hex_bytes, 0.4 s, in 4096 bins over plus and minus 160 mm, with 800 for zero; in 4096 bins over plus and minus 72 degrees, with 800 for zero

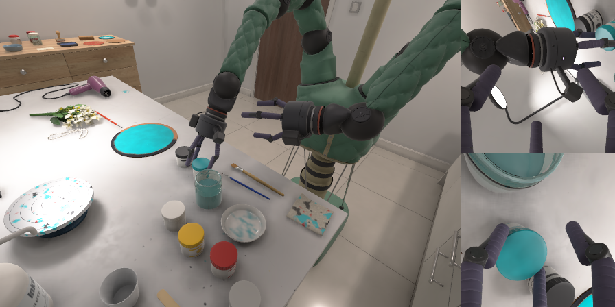R -82 429 534, -33 87 -37, -58 -50 -64, 66. L 72 263 521, -82 26 51, 22 96 -14, 84. Camera 497, 3 59 81, 100 -5 0

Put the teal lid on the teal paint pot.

7FE7FB8118008008003B68008008008008008002BF
